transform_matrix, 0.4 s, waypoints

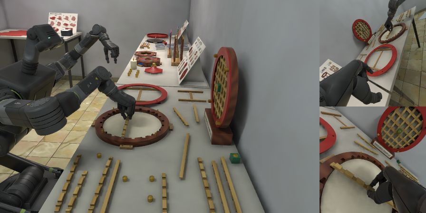R 590 -77 49, 6 2 -100, 100 2 6, 1, tips 16 34 124, 16 56 126, 6 45 63, -10 43 56, -21 40 52. L 402 478 153, 13 -12 -98, -75 64 -18, 41, tips 15 -8 124, 15 -85 126, 6 -44 74, -10 -40 66, -21 -39 60. Base. Camera 745 -1026 547, -1 91 -42, 100 3 4
right matrix: -0.022 0.998 0.056 0.590 0.999 0.021 0.024 -0.077 0.023 0.056 -0.998 0.049; gripper: 0.001; thumb: 0.016 0.034 0.124; index: 0.016 0.056 0.126; middle: 0.006 0.045 0.063; ring: -0.010 0.043 0.056; little: -0.021 0.040 0.052
left matrix: -0.648 -0.750 0.131 0.402 -0.762 0.637 -0.116 0.478 0.004 -0.175 -0.985 0.153; gripper: 0.041; thumb: 0.015 -0.008 0.124; index: 0.015 -0.085 0.126; middle: 0.006 -0.044 0.074; ring: -0.010 -0.040 0.066; little: -0.021 -0.039 0.060
base: 0.000 0.000 0.000

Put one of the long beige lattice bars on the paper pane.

right matrix: -0.009 0.998 0.059 0.589 1.000 0.009 -0.004 -0.077 -0.005 0.059 -0.998 0.043; gripper: 0.000; thumb: 0.017 0.045 0.121; index: 0.018 0.043 0.122; ring: -0.010 0.043 0.055; little: -0.021 0.041 0.052
left matrix: -0.648 -0.750 0.131 0.402 -0.762 0.638 -0.116 0.478 0.003 -0.175 -0.985 0.153; thumb: 0.015 -0.009 0.125; index: 0.014 -0.084 0.126; ring: -0.011 -0.040 0.066; little: -0.021 -0.039 0.059
